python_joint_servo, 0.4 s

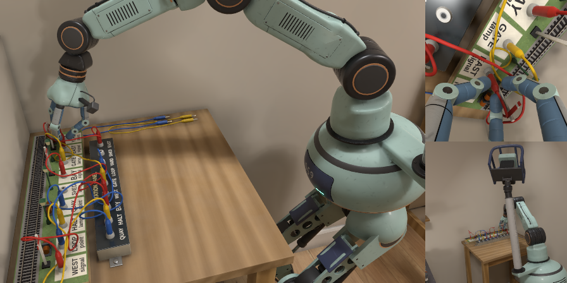R joints 16 43 62 14 48 -28, 673 -162 82, 33 4 -94, 94 8 33, 18, tips 0 -16 147, 15 8 146, -15 9 147. Torso joints 193. Base. Camera 557 744 612, -24 -80 -55, -96 29 0
arm.servo_j([0.279, 0.753, 1.076, 0.242, 0.838, -0.485])
arm.gripper.move(0.018)
arm.move_thumb(0.000, -0.016, 0.147)
arm.move_index(0.015, 0.008, 0.146)
arm.move_middle(-0.015, 0.009, 0.147)
torso.move(0.193)
base.move(0.000, 0.000, 0.000)

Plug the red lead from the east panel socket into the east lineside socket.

arm.servo_j([0.267, 0.781, 0.988, 0.176, 0.935, -0.428])
arm.gripper.move(0.017)
arm.move_thumb(0.000, -0.017, 0.147)
arm.move_index(0.014, 0.008, 0.146)
arm.move_middle(-0.014, 0.009, 0.146)
